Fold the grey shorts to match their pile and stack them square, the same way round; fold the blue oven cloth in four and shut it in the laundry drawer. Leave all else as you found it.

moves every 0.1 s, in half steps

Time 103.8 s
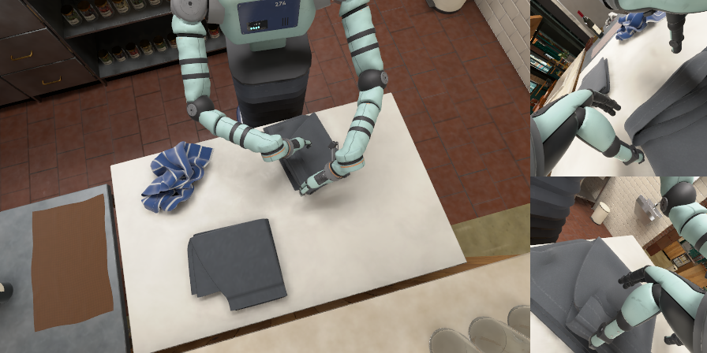C573 R519756352499600500588501547081t513490603i518589604m504590605e438721377 L533756318496600498588504548069t512502605i518420606m503420606e580715396

R508500513489500521500 L507504505495500509500
R505504509489500519500 L501508504497500504500
R503510507492500515500 L498516502500500502500
R501518506492500513500 L498526500
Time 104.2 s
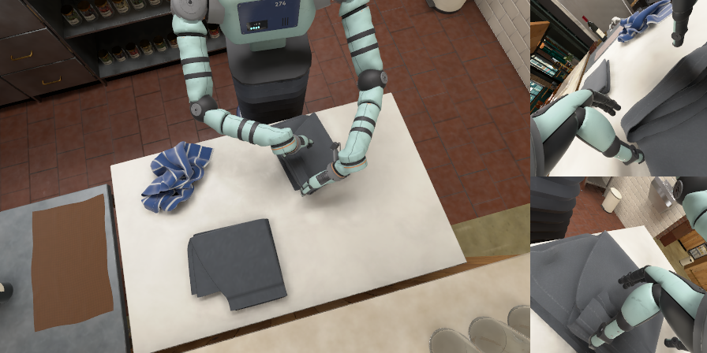C573 R520759353486599493587516547081t513490603i518589604m504590605e442718376 L533760318493600496588508548069t512502605i518420606m503420606e581718398

R499518504495500509500 L498522502
R500508502 L498510502
R500500502500500502500
L499496504
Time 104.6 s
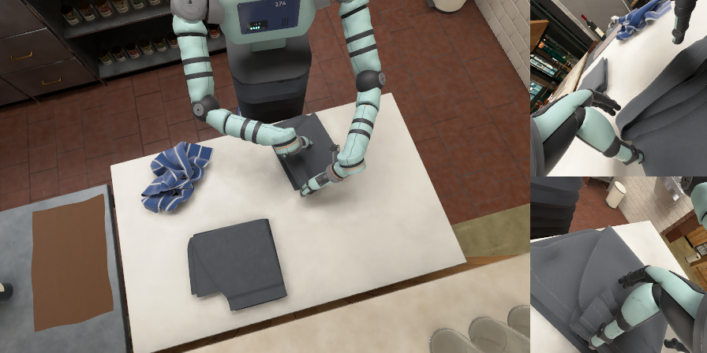C573 R520761353482598491586520546081t513490603i518589604m504590605e444718376 L533762318493600496588508548069t512502605i518420606m503420606e579719398

L499496504
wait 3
R497496504 L498496502
hold
R498498502 L498496502
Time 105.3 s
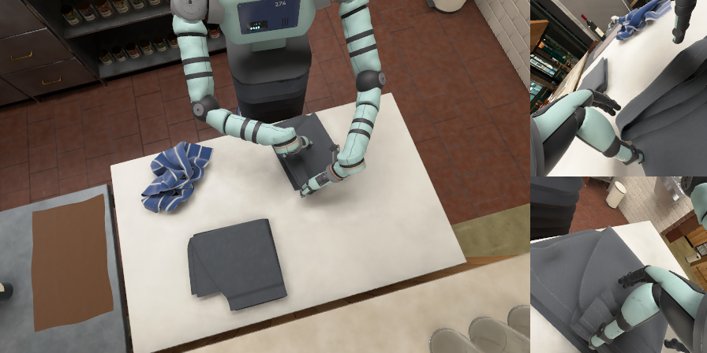C573 R519761353482598491586520546081t513490603i518589604m504590605e443718376 L533762318493600496588508548069t512502605i518420606m503420606e579719398

hold
hold
R488498498 L494498499
R478500497498500500500 L489498494
R476500497 L485498494
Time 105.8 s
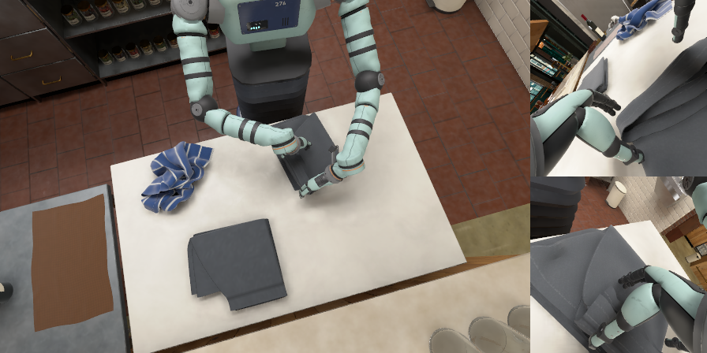C573 R517761353482598491586520546081t513490603i518589604m504590605e441718376 L532763317493600496588508548069t512502605i518420606m503420606e578719397

R480498495 L485496494
R484496496 L489494494498498502500
R486492496 L488492496497496504500
R487488494 L488490496497496506500
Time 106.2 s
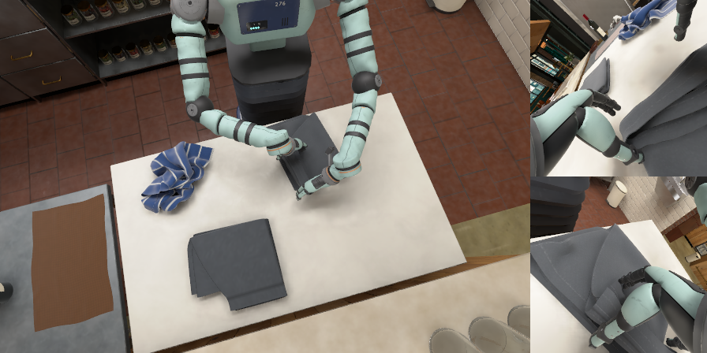C573 R514761351482598490586520546081t513490603i518589604m504590605e438718376 L529762315492600495587510549069t512502605i518420606m503420606e576718396

R487486494 L488488496495496505500
R486482496 L488488496495496505500
R486480496500500498500 L489486494497496506500
R485482494 L487486494497496506500
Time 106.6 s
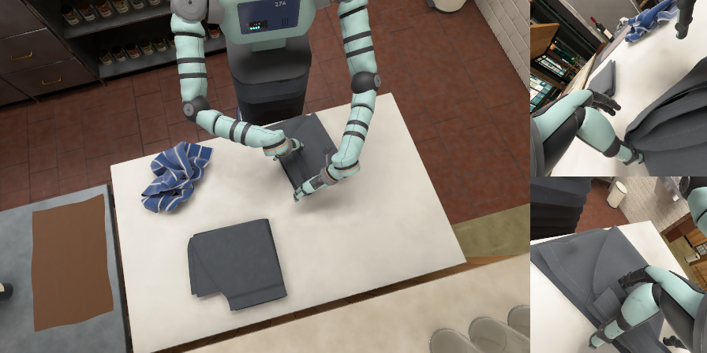C573 R511758350482598490586520546081t513490603i518589604m504590605e436717375 L527760314488599493585514551069t512502605i518420606m503420606e575719396

R483486493 L485488494497496506500
R483488491 L485492494497496504500
R483490491 L482492495497496504500
R481492493 L482492495495498503500
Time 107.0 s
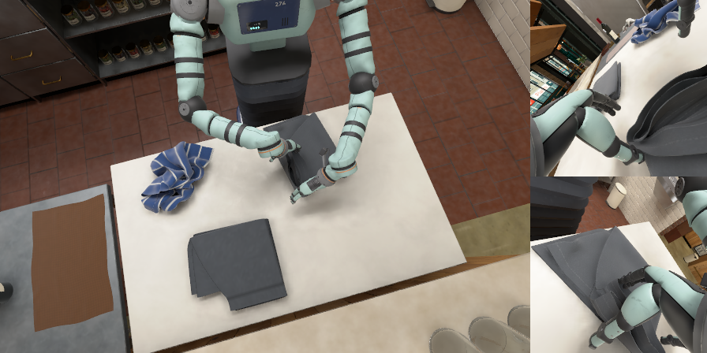C573 R507756347483598490586519546081t513490603i518589604m504590605e433715374 L523759312484598490583518553069t512502605i518420606m503420606e573719395

R479494493 L485494494495498503500
R481496491 L487496494497496504500
R481498491 L484496496497496504500
R481498491 L484496496497498504500
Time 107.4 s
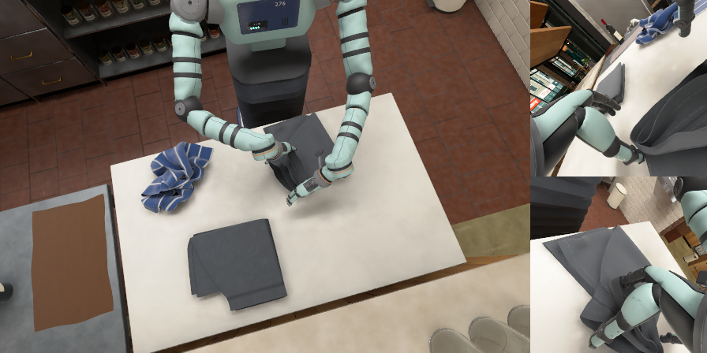C573 R503755345483598491587519546081t513490603i518589604m504590605e430715374 L520758310482598488581522555069t512502605i518420606m503420606e571719395

R481496493 L486496496497498504500
R481498493 L486498496497496504500
R481502491 L486500496497496504500
R481504491 L486500496497498504500
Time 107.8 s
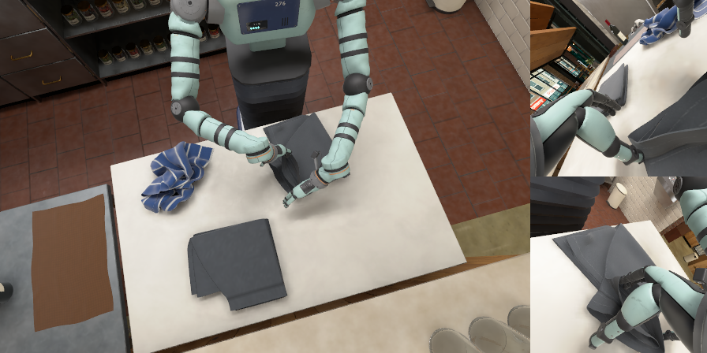C573 R499756343483598491587519546081t513490603i518589604m504590605e428715374 L517759308479597486579525556069t512502605i518420606m503420606e569719395

R481506493 L486500496495498503500
R483506493 L487502494
R483506493 L486502496498498502500
R483506493 L486502496497498504500
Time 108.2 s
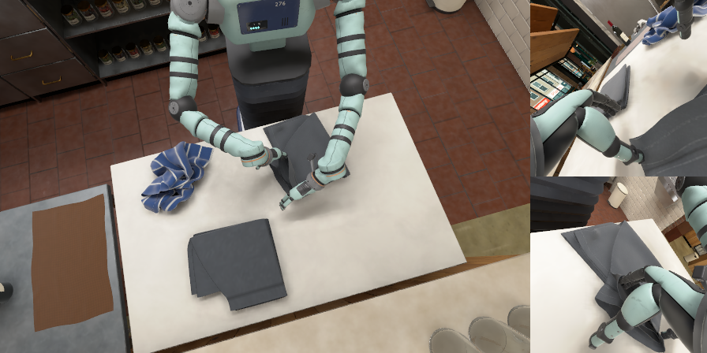C573 R496758341483598491586519546081t513490603i518589604m504590605e425715375 L514760306478596484578527556069t512502605i518420606m503420606e566719394

R483506491 L488504498497498504500
R483506491 L488502498497496504500
R485506494 L488502496
R485506494 L488502496498498502500
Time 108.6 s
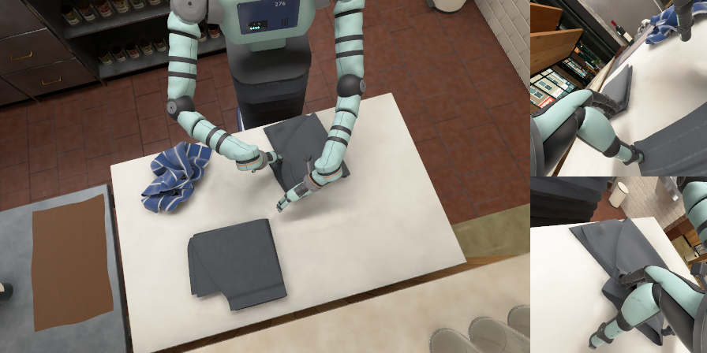C573 R491760339483598491587519546081t513490603i518589604m504590605e424716375 L511761305476595482576530558069t512502605i518420606m503420606e563719394

R483506493 L488502498495498503500
R481506493 L486502498495496503500
R481504493 L488500496497496504500
R483502493e499506504 L488500496497498504500
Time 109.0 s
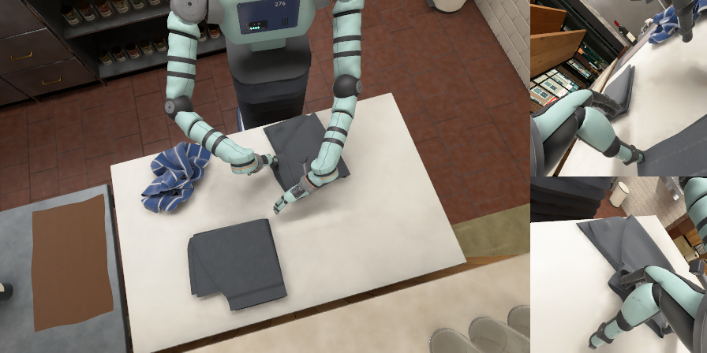C573 R487762337483598491587519546081t513490603i518589604m504590605e422716376 L508762303474594479574534559069t512502605i518420606m503420606e560720393

R485502492 L488500498498498502500
R490500497 L494498499498498502500
L498496502
hold
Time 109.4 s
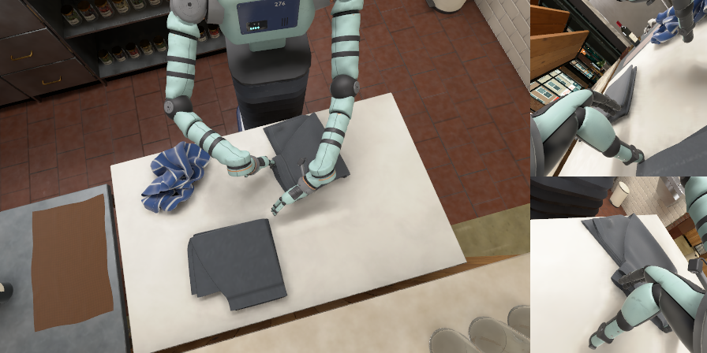C573 R485762336483598491587519546081t513490603i518589604m504590605e421717377 L506763302472593478573535559069t512502605i518420606m503420606e558719393

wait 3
L501496504
R502496502 L503496505
hold
hold
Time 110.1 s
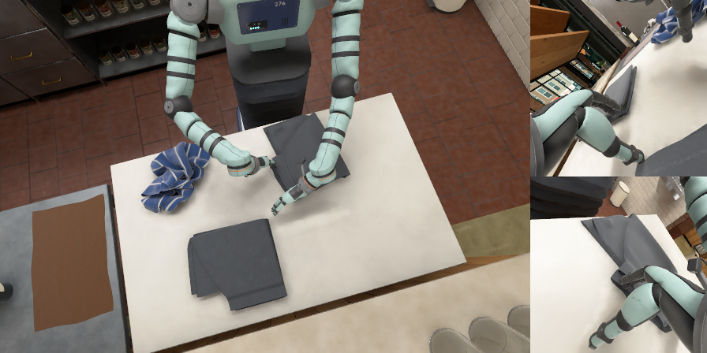C573 R485762336483598491587519546081t513490603i518589604m504590605e422717377 L507763303473593478573535559069t512502605i518420606m503420606e559720393

hold
R499490506500502500500m500499500 L503488507503502496500t500498500i500501500
R498484512500504500500m500500499 L504480511505504495500t500492501i500504501m500502500
R500480516500504498500t500504501i500497501m500498500 L506476513505506495500t500498500i500501500m500500499
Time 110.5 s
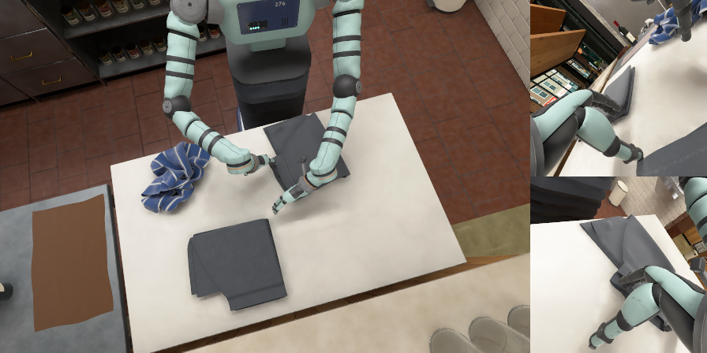C573 R485760337483598491587519545081t513490603i518589604m504589605e420717377 L507761304475595480575532558064t512498605i518422606m503420606e560719393

R500478516502506498500t500502501i500498501 L506474513505506493500t500492501i500505501m500503500
R499478518502508498500t500505501i500496501m500496500 L508474515507506491500t500501499i500499499m500502500
R501478520503508496500t500501500i500499500m500497500 L510476518507508491500t500498499i500502499m500505500
R500482524503508496500t500505501i500499500m500499500 L508482517507508491500t500499499m500505500
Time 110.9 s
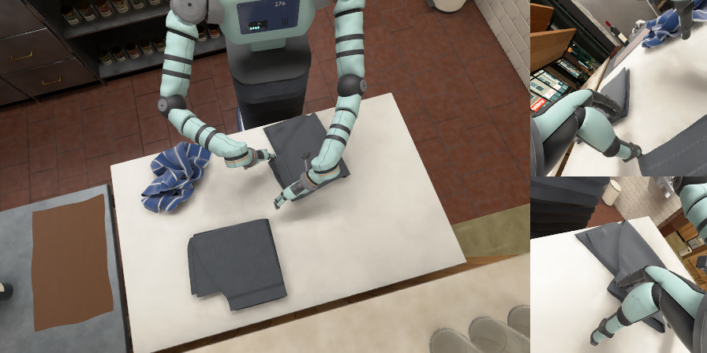C573 R485756341485599493590517540078t513494604i518582606m504586605e417716377 L509756307480597486580524555059t513496604i518424605m503424605e563717392

R502488527501508496500t500501500i500502499m500498500 L509486520508508489500t500496500i500504500m500505500
R506494529501508496500t500502501 L508492525508508487500t500498500i500501500m500502500
R509496534503508496500t500509502i500498500m500495500 L508494527508508487500t500491500i500507500m500502500
R516498541503510494500t500501500i500501499m500497500 L510496532510508487500t500498500i500502500m500502500
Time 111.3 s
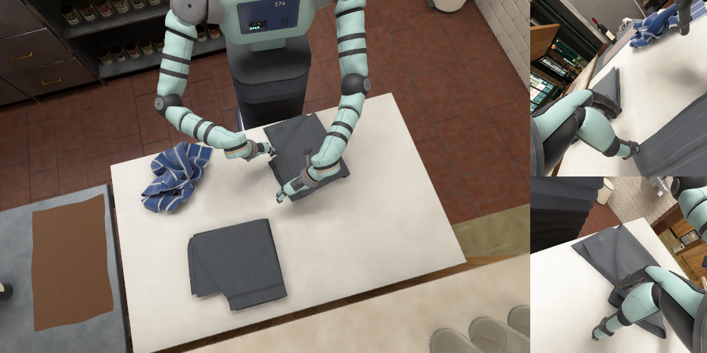C573 R486755346487599495593514535072t513498606i518580607m504584605e413718380 L511755311488599492584514552052t513492604i518427605m503427605e566716392

R524500546503512494500t500500499i500502498m500497500 L511496534510508487500t500495500i500505500m500505500
R529500549503512494500t500498498i500505498m500498500 L513498536508508487500t500497500i500505500m500505500
R533500551503510494500t500501499i500504498m500497500 L510498540508508487500t500496500m500505500
R537500552501510494500i500504498 L508498540508506487500t500496500i500505500m500505500
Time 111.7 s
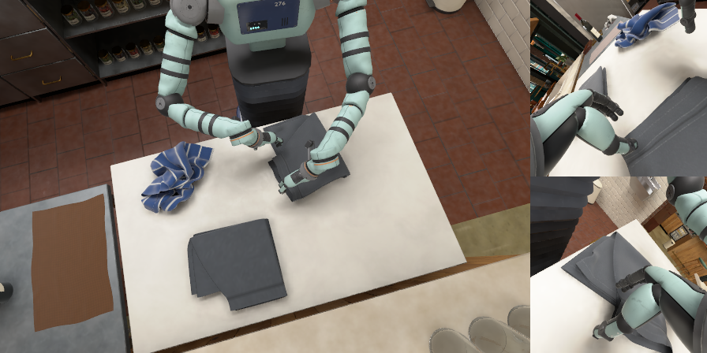C573 R493756357491600497596510527068t513499605i517579607m504580605e412722383 L514755319498600498588503548042t513487604i518433605m503432605e570716393

R537502552501510496500t500503500i500501498m500497500e514528516 L506498539508506487500t500496500i500505500m500505500
R535502550501508496500t500508500i500503499m500497500 L505498537508506487500t500499500i500501500m500501500
R532504547503506494500t500502500i500506498m500498500 L503498535508504487500t501491498i500506499m500503499
R528504543503504494500i500500499 L499498532508504489500t500499500i500502500m500502500
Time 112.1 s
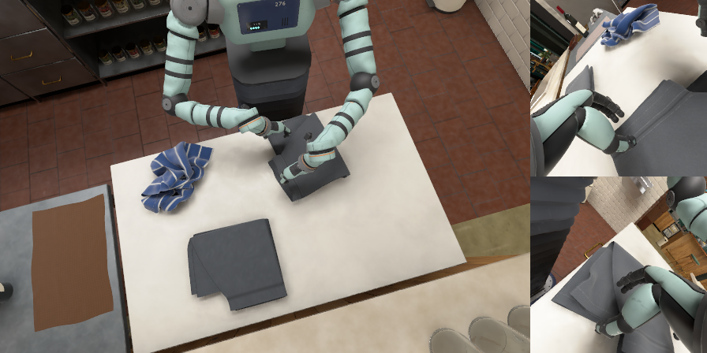C573 R500757367494600499598506521062t513504605i517582606m504577605e415727386 L515756327508600504589491544034t513483604i518437605m503436605e574716394

R525504538501502496500 L495500532505504491500t500495500i500504500m500503500
R522506531501502496500i500496500 L494504527505502491500t501488498i500508499m500505499
R516512527501500496500 L493508523505500491500t500499500i500501500m500501500
R513520524501500496500i500497500 L491516521503500492500t500504500i500498500
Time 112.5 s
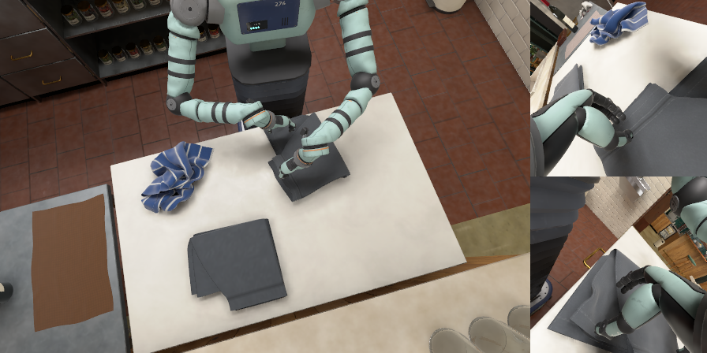C573 R505759374497600499598503519063t513503605i517579606m504577605e417731389 L514757333515599507589483542019t514474603i518444605m503441605e574716394

R511524522501500496500 L491524519503500494500
R510526518 L491524517503500494500
R508524513500500498500 L492522515
R505512509 L495512509502500498500
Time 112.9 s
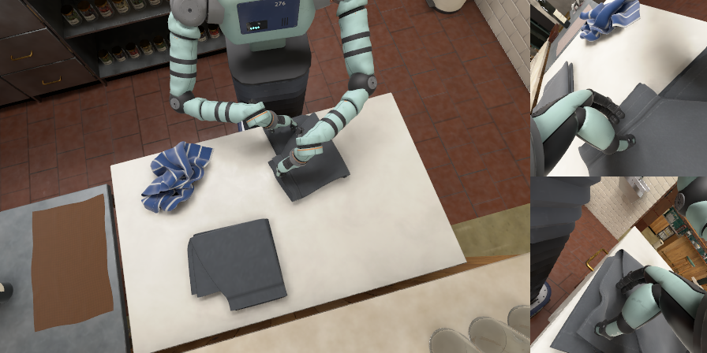C573 R508766378499600500598501519062t513502605i517577605m504577605e418735393 L512763336519598509588478542029t513481604i518440605m503439605e573718395

hold
R500498502
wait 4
L500498502
hold
hold
hold
R497500506 L500500502
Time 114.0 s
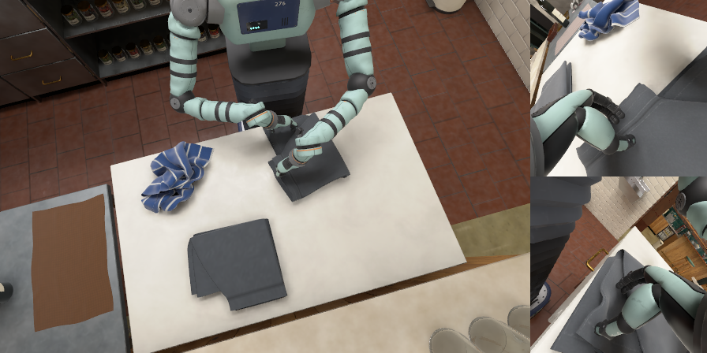C573 R508766378499600500598501519062t513502605i517577605m504577605e418735394 L512764336520598510588478542029t513481604i518440605m503439605e572718395

R492504513 L498506502
R492504515 L498508502
R497502510 L500506502
R499502504 L502502502
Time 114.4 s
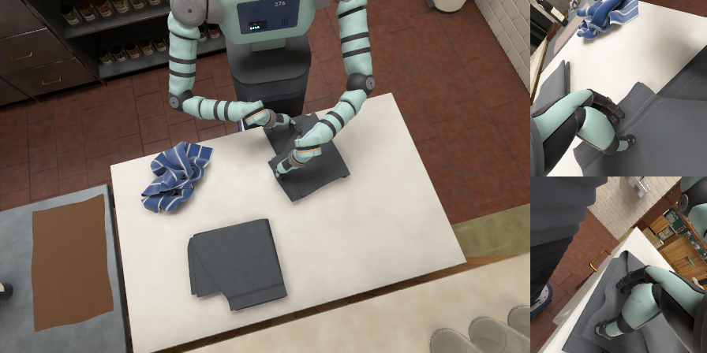C573 R506767380499600500598501519062t513502605i517577605m504577605e416736395 L512766336520598510588478542029t513481604i518440605m503439605e571719395

R500502502 L502502502
R500502502
R500502502 Lt500501501i500499501
R500502502 L502500502
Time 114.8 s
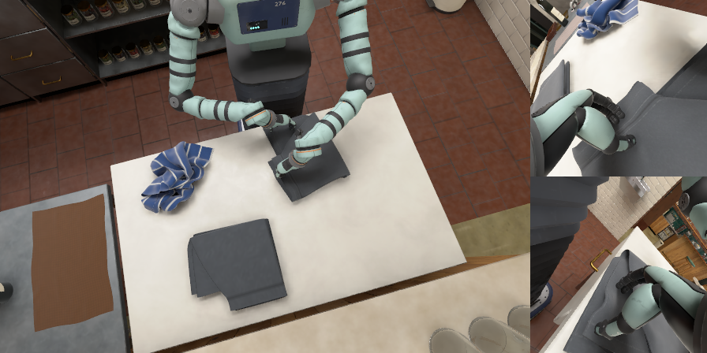C573 R506768380499600500598501519062t513502605i517577605m504577605e416736396 L512766336520598510588478542030t513482604i518440605m503439605e571719395

hold
R500502502
L502500502
Rt499499500i501500500 L500502502i500499500
Lm500500501
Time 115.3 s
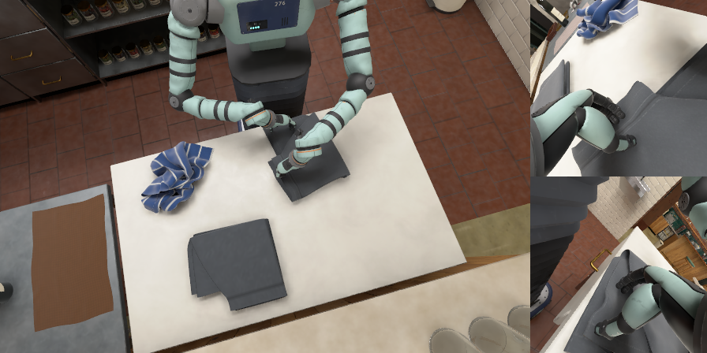C573 R506768380500600500598500519062t513502604i517577605m504577605e416737396 L512766336519598510588478542030t513482605i518440606m503439605e571720395

L498500500
L494500499i500498500
L492502499m500498501
L488502496
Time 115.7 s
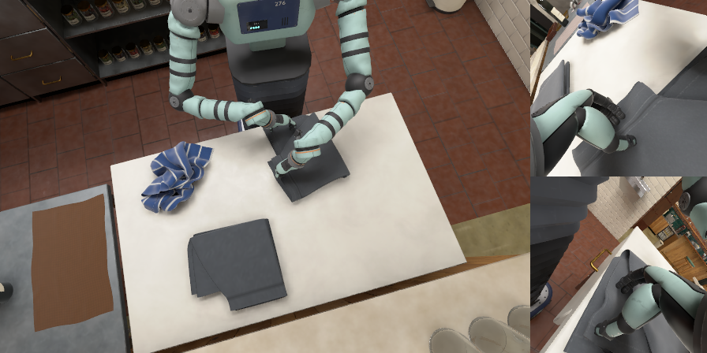C573 R506768380500600500598500519062t512502605i518577605m504577605e416737396 L511767336519598510588478542029t513483605i518441605m503441605e570719395

L486500496
Rm499500501 L486502496i500496501m500496501
L487502494
L484502496
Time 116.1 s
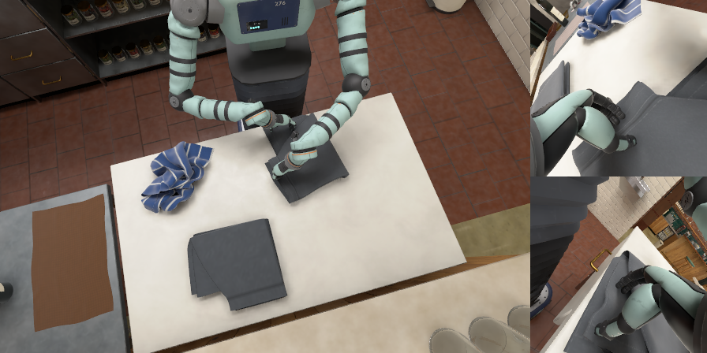C573 R506768380500600500598500519062t512502605i518577605m503577605e416737396 L509767335519598510588478542029t513483605i518441605m503441605e567719394

R500502500t501500500 L484504496i500496500m501496501
L487504494i501495500m501495501
L488504496
L488504496m500494501
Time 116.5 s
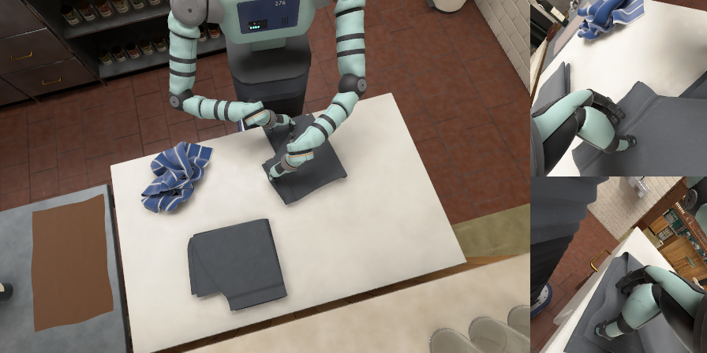C573 R507768380500600500598500519062t513502605i518577605m503576605e416737396 L505767333519598510588478542029t513483605i518441605m504441605e564718393

Rm500501500 L492504499i500494501
L496504499
Ri500500499 L496504499
Lm499494501
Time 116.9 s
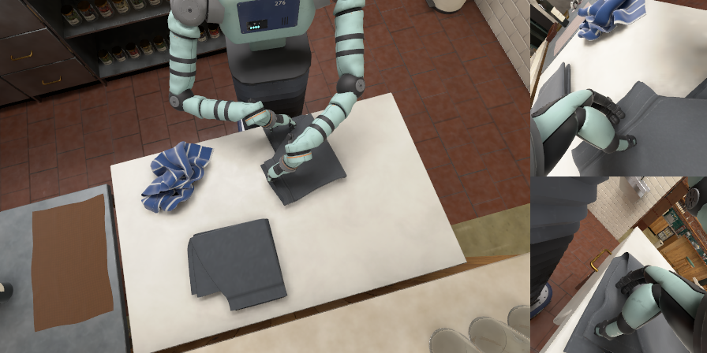C573 R507768380500600500598500519062t513502604i518576605m503576605e417737396 L504767333519598510588478542030t513483605i518440605m504440605e563718392

Rm501501501 Lm499494502
L500504502i500494501m499494502
Ri500500501 Li500493501
R500494502500504500500t500502500i500499501m500500501 L500496502m500494502
R500482502500512500500m500499500 L502484502i500493501
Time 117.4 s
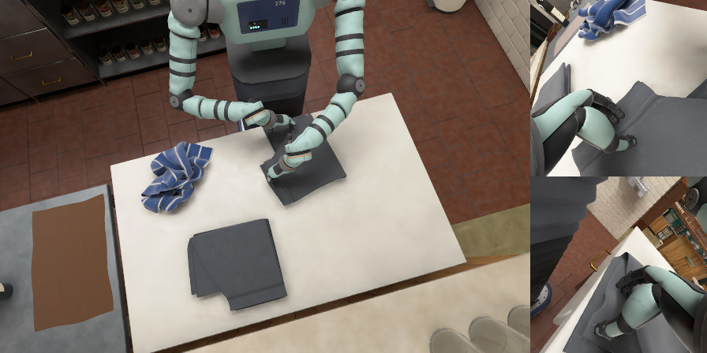C573 R507768380500600500598500519062t513502604i518577605m504576606e416737396 L504767333519598510588479542031t513483605i518439605m503439605e563717392

R502472500500518500500t500503500i500497500 L504474503i500494501m500494501
R502470502500520500500t500508500i500494500m500497499 L505470505
R503474505500522500500t500515500i499489500m500495499 L509474505t500501500i500502500m500502499
R506480503500524500500t501518499i499488500m500493499 L513484506i500505499m500504499
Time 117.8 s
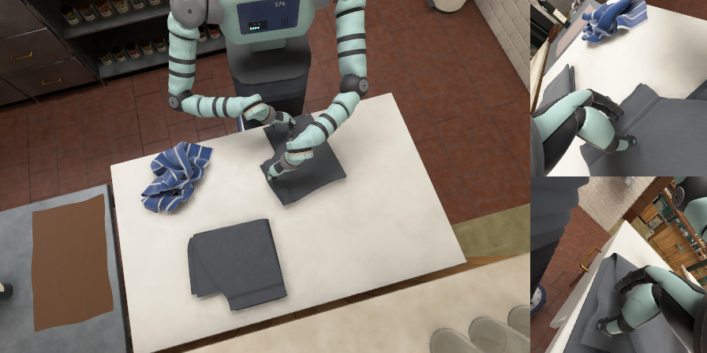C573 R507763380500600500600500505053t513507605i518572605m504574605e416736396 L505762333520598510588478542037t513483605i518433606m503433606e565716392

R510486499500528500500t500497500i500502500m500499500 L520490505498500502500t500502500i500504499
R513488496500530500500 L526492502
R515488494500530500500t499490500i501505500m500501501 L530490500497500504500t500502500
R517488492500532500500i500501500e525514510 L536490501497500506500i500499500
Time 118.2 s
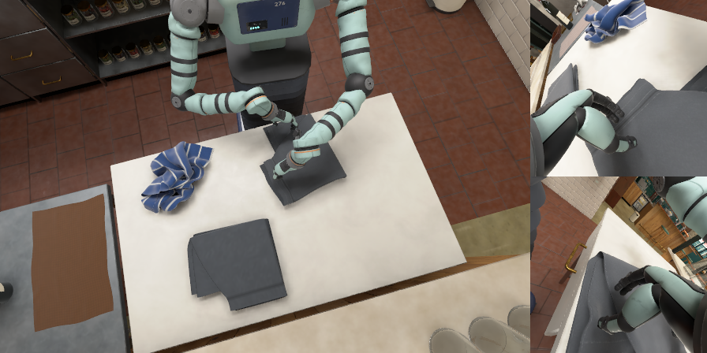C573 R509760379500600501598500481050t513509605i518571605m504572605e419738397 L511760333518598508588480542035t513484605i518437605m503437606e570716393

R520490491498532500500t500502500i500499500m500499500e531514511 L542492502497500508500t500502500m500499500
R522490487498534502500t500507500i500496500m500498500e535512509 L546494501497500508500i500499500
R522490485500534502500t500502500i500499500m500499500 L546494501497500508500i500498500m500498500
R522492485500534500500t500507499i500495499m500497499 L546494501497500508500
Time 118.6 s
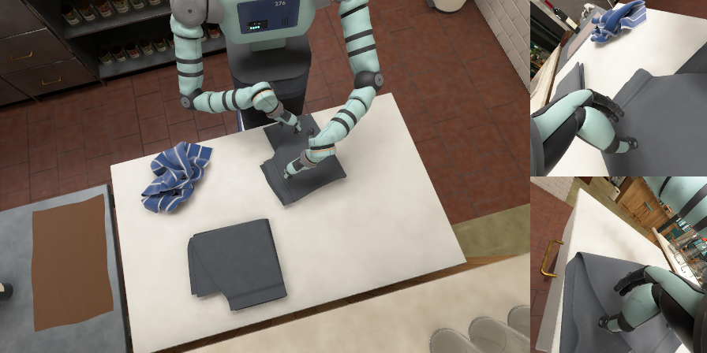C573 R514758376499600501590501456045t513512605i518568606m504570605e426741399 L520759332512599505589487543037t513486605i518436605m503436606e578718397

R522494487498534500500t500499500i500499500m500498500 L546496501497500508500t500501500
R522494487498536500500t500502500i500498500 L542494502495500507500
R520494489498534500500t500498500m500498500e538506505 L536496505497500506500
R518496490498532500500t500499500e529498494 L530496504497500506500
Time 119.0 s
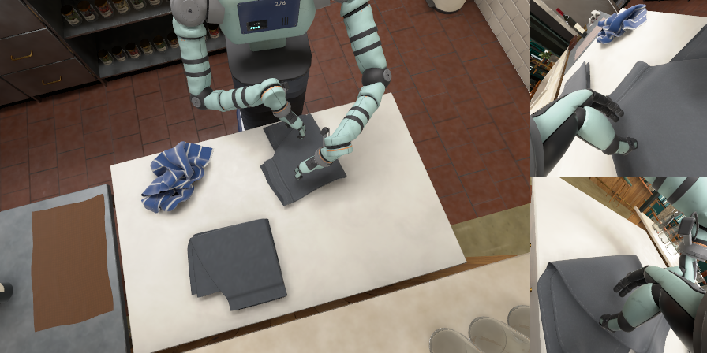C573 R519758372500600500575501434041t513513604i518566605m504568605e435743401 L529758332507600503590493543039t513487605i518435605m503435606e585719401

R513500492498532500500t500499500e522492487 L523500505497500506500
R511504494500532500500e518490486 L521504507497500504500
R509506493500530500500m500499500e519494493 L517508509
R509510495498528500500 L515510506500500502500
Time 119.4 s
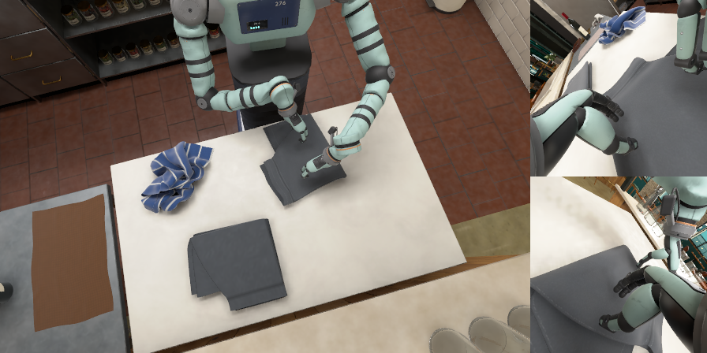C573 R522759370500600500557501418041t513512604i518566605m504567605e440741399 L534760333504600501590496543039t513487605i518435605m503435606e589721405

R508514497498526500500 L513512506499500504500
R507516497500522500500 L511512508
R505514497500520500500 L507510505498500502500
R504512499500520500500 L505510505
